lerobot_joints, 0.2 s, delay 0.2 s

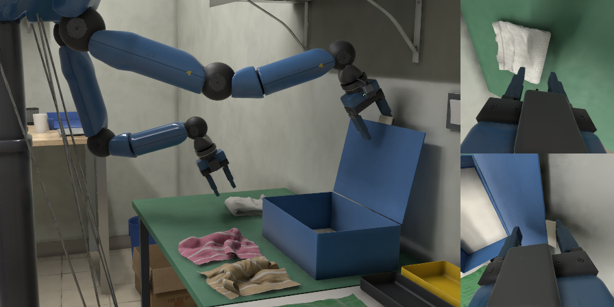R joints 18 63 46 10 -78 -108, 820 -417 1130, 54 1 -84, 84 1 54, 70. L joints -26 8 98 -8 -83 -71, 535 27 880, 42 -5 -91, -90 11 -42, 49. Torso joints 718. Base. Camera -39 -1748 1334, 31 93 -18, 95 -32 0
{"right_j1.pos": 18.1, "right_j2.pos": 63.2, "right_j3.pos": 45.6, "right_j4.pos": 10.2, "right_j5.pos": -78.1, "right_j6.pos": -108.3, "right_grip.pos": 74, "left_j1.pos": -26.1, "left_j2.pos": 8.1, "left_j3.pos": 98.4, "left_j4.pos": -8.0, "left_j5.pos": -82.8, "left_j6.pos": -71.5, "left_grip.pos": 52, "t1.pos": 717.9, "forward.pos": 0.0, "left.pos": 0.0, "turn_left.pos": 0.0}

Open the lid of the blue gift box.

{"right_j1.pos": 18.1, "right_j2.pos": 63.5, "right_j3.pos": 45.4, "right_j4.pos": 10.2, "right_j5.pos": -78.3, "right_j6.pos": -108.3, "right_grip.pos": 74, "left_j1.pos": -26.1, "left_j2.pos": 8.1, "left_j3.pos": 98.4, "left_j4.pos": -8.0, "left_j5.pos": -82.8, "left_j6.pos": -71.5, "left_grip.pos": 52, "t1.pos": 717.9, "forward.pos": 0.0, "left.pos": 0.1, "turn_left.pos": 0.0}
